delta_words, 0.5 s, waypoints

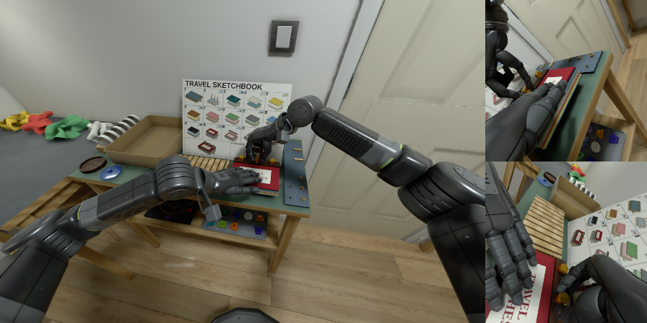R 48 377 422, -4 100 1, -88 -4 48, 13, tips 14 33 124, 24 60 126, 6 61 126, -9 40 65, -22 39 59. L -30 426 284, 9 99 8, -77 12 -62, 30, tips 56 -104 75, 27 -143 96, 4 -153 102, -18 -145 98, -40 -123 85. Base. Head 4 33. Camera 1258, -1 68 73, 100 1 0

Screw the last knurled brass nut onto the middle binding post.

R left 1 down 1 tipnear 3 cw 55 tipleft 1 close 13t502511497i499494498m500494498r500500494l501501496 L left 3 down 10 near 2 tipnear 3 tipleft 3 close 15t500500500i500500500m501520518r500501501l500501501 B500500500
